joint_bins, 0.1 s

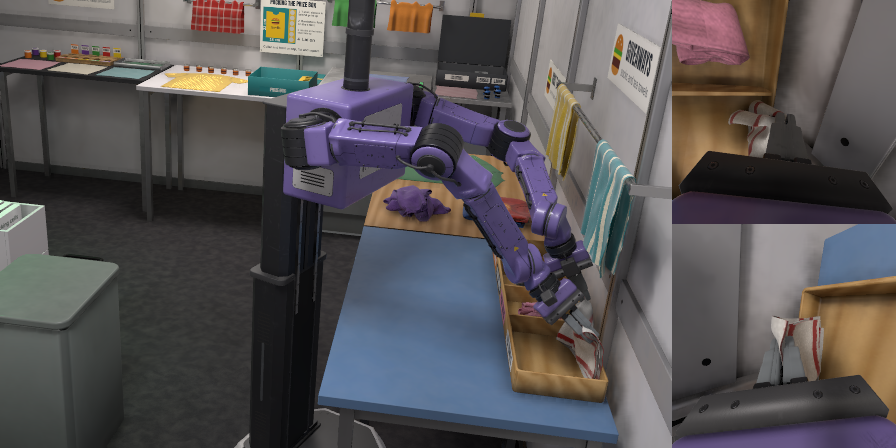R joints 102 -4 26 73 -134 -38 22, 691 -55 910, 79 6 -61, -50 -52 -70, 7. L joints 80 16 80 74 -102 -89 26, 639 88 933, 47 23 -85, 80 31 52, 2. Torso joints 840. Base. Camera 899 -1599 1709, -45 81 -37, 86 50 6

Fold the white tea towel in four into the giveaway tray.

128 128 128 128 128 128 128 13 128 128 128 128 128 128 128 8 128 128 128 128
